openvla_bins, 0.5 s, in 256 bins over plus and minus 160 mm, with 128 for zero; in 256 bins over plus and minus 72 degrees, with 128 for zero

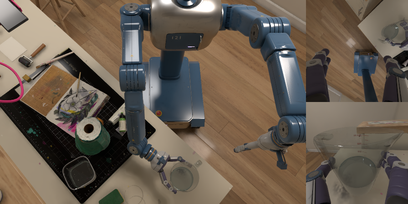R 121 324 1021, 80 60 -2, -57 76 -32, 109, tips 0 -61 147, 12 66 147, -12 63 147. L 367 164 816, 0 40 91, -100 1 -1, 126, tips 0 75 145, 12 -74 147, -12 -74 147. Camera 1896, 0 -39 -92

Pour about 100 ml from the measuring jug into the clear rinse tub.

117 123 112 128 131 133 190 128 128 128 128 128 128 128 128 128 128 128 128 128 128 128 255 128 128 128 128 128 128 128 128 128
